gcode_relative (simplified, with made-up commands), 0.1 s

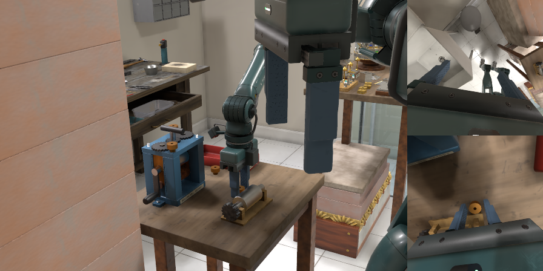R 380 -291 16, 0 0 -100, -64 -77 0, 38. L 455 382 414, 0 0 -100, 0 -100 0, 110. Base. Camera 577 769 561, -10 -93 -35, -99 12 -4

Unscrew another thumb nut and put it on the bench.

T1 G91 G1 X-0.1 Y-0.4 Z10.6
